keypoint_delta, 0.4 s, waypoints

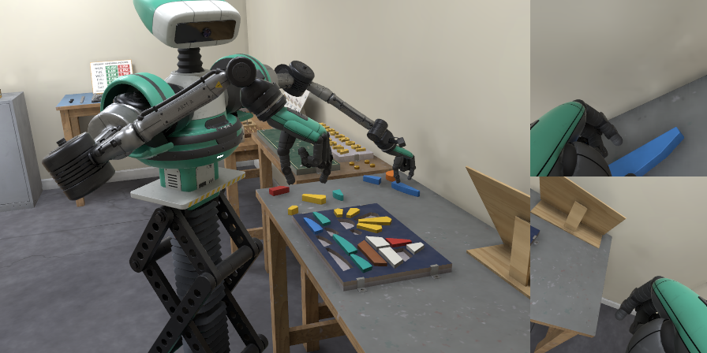R 61 302 887, 1 100 -1, 100 -1 -3, 27, tips 15 18 125, 15 76 126, 7 44 74, -10 40 66, -21 39 60. L 471 630 1781, 3 100 1, -89 3 -46, 22, tips 15 -21 124, 15 -73 125, 6 -43 74, -10 -40 66, -22 -39 60. Base. Camera 1522, -2 32 95, 100 5 0

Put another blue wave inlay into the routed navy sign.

R500500500495500500504500500t500500500m500500500r500500500l500500500 L500524501506499503492500496t500494499i500505499m500500497r500500497l501500498 B500500500
